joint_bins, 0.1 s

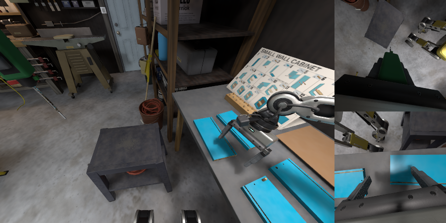R joints 102 73 -118 120 -76 67 -74, 325 -248 74, -14 31 -94, 91 42 0, 110. L joints -5 135 23 99 -43 94 -42, 359 329 384, 1 0 -100, -90 -43 -1, 42. Torso joints 386. Base. Head 0 44. Camera 122 1 463, 72 0 -70, 0 -100 0

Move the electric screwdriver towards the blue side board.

128 128 128 128 128 128 128 254 128 128 128 128 128 128 128 75 128 128 128 128 128 128
